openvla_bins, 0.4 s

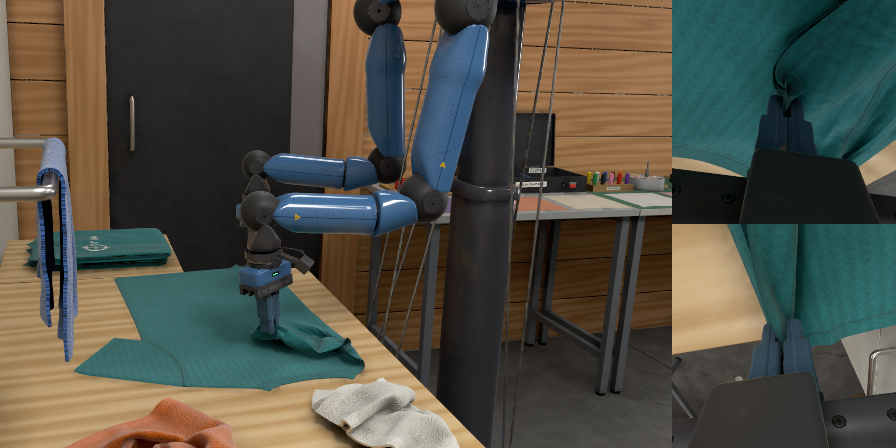R -204 73 1945, -4 97 23, -95 3 -32, 6. L -126 192 1458, 5 96 26, 62 -24 75, 4. Base. Camera 1384, 4 -97 -23

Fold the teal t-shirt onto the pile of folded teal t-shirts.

122 138 127 138 134 100 10 118 138 125 161 109 112 3 128 128 128
